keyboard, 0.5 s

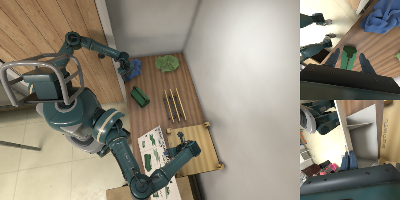R 132 925 75, -51 86 -3, 84 50 22, 3. L -135 980 633, 3 100 -5, 77 1 63, 60. Base. Camera 1179, 4 91 41, 100 -4 0

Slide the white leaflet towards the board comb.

R> a15 w55 x3
